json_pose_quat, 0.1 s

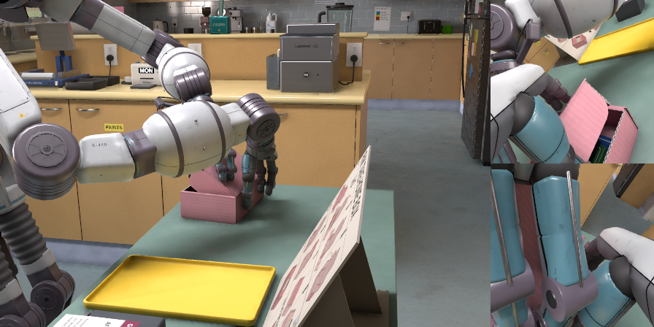R 659 23 823, -11 4 -99, 23 97 1, 98, tips 22 -1 153, 28 117 154, 6 117 154. L 556 10 880, 11 -16 -98, -57 80 -20, 115, tips 28 10 153, 28 -127 154, 6 -123 154. Base. Camera 820 -1329 1269, -13 96 -26, 99 13 -2
{"right": {"position": [0.659, 0.023, 0.823], "rotation": [0.056, -0.115, -0.992, -0.012], "gripper": 0.098, "thumb": [0.022, -0.001, 0.153], "index": [0.028, 0.117, 0.154], "middle": [0.006, 0.117, 0.154]}, "left": {"position": [0.556, 0.010, 0.880], "rotation": [0.027, -0.304, 0.948, -0.095], "gripper": 0.115, "thumb": [0.028, 0.010, 0.153], "index": [0.028, -0.127, 0.154], "middle": [0.006, -0.123, 0.154]}, "base": [0.000, 0.000, 0.000]}

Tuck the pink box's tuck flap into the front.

{"right": {"position": [0.656, 0.024, 0.822], "rotation": [0.057, -0.108, -0.992, -0.012], "index": [0.032, 0.116, 0.155]}, "left": {"position": [0.557, 0.008, 0.873], "rotation": [0.019, -0.291, 0.954, -0.063], "gripper": 0.096, "thumb": [0.014, 0.000, 0.154], "index": [0.031, -0.121, 0.156]}}
